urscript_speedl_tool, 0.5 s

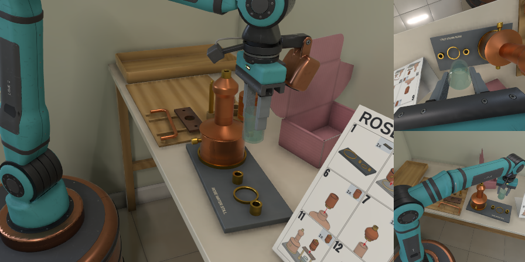R 119 338 652, 0 100 0, -32 0 95, 43. Camera 531, 1 49 87, 100 -2 0

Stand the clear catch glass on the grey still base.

speedl(in_tool([0.014, -0.025, 0.161, 0.00, 0.00, 0.07]), a=5)
rq_move(164)
